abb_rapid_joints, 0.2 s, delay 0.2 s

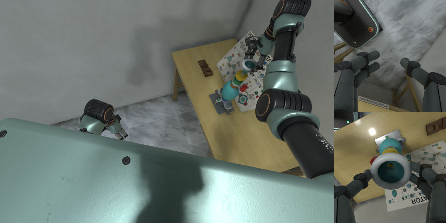R joints 52 4 57 2 -110 -11, 651 -268 1088, 0 0 -100, 99 16 0, 62, tips 0 -39 145, 12 40 147, -12 39 147. L joints -27 16 128 14 -100 -118, 271 279 918, 0 0 -100, 62 79 0, 36, tips 0 27 145, 12 -27 147, -12 -26 146. Torso joints 866. Base. Camera 112 13 1605, 41 8 -91, 20 -98 0
T_ROB_R: MoveAbsJ [52.5,3.5,57.3,2.5,-109.9,-11.0], vmax, fine, tool0;
T_ROB_R: g_MoveTo 61.9;
T_ROB_R: Set_thumb [0.0,-39.3,145.2];
T_ROB_R: Set_index [11.5,40.0,146.5];
T_ROB_R: Set_middle [-11.5,39.5,146.8];
T_ROB_L: MoveAbsJ [-27.0,16.1,128.2,14.5,-100.0,-118.1], vmax, fine, tool0;
T_ROB_L: g_MoveTo 36.3;
T_ROB_L: Set_thumb [0.0,26.9,145.0];
T_ROB_L: Set_index [11.5,-26.6,146.6];
T_ROB_L: Set_middle [-11.5,-26.3,146.4];
Set_torso [866.1];
Set_base [0.0,0.0,0.0];

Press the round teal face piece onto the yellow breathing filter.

T_ROB_R: MoveAbsJ [51.6,3.1,56.5,2.3,-108.2,-10.8], vmax, fine, tool0;
T_ROB_R: g_MoveTo 47.2;
T_ROB_R: Set_thumb [0.0,-7.8,136.5];
T_ROB_R: Set_index [11.5,13.1,140.6];
T_ROB_R: Set_middle [-11.5,12.6,140.9];
T_ROB_L: MoveAbsJ [-27.1,16.2,128.2,14.6,-99.9,-118.1], vmax, fine, tool0;
T_ROB_L: Set_thumb [0.0,26.8,145.0];
T_ROB_L: Set_index [11.5,-26.7,146.6];
T_ROB_L: Set_middle [-11.5,-26.4,146.3];
Set_base [0.0,-0.2,0.0];
